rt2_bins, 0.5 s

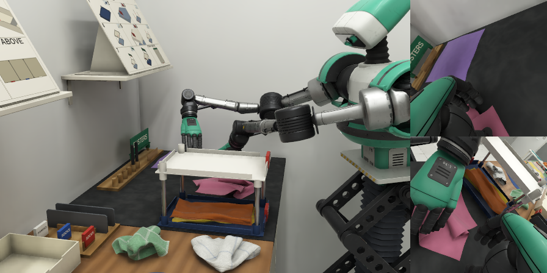R 561 -301 107, 0 0 -100, -12 99 0, 41, tips 15 19 125, 21 75 126, 4 75 125, -12 76 122, -28 78 109. L 424 -281 39, -1 -1 -100, -39 92 -1, 41, tips 15 -19 124, 21 -75 125, 4 -75 125, -12 -76 122, -28 -78 109. Base. Camera 604 1191 556, -5 -97 -25, -100 5 0

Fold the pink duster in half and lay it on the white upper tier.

0 128 128 128 128 128 128 145 128 128 128 128 128 128 128 128 128 128 128 128 128 128 128 128 129 109 129 127 128 146 128 128 128 128 128 128 128 128 128 128 128 128 128 128 128 128 128 128
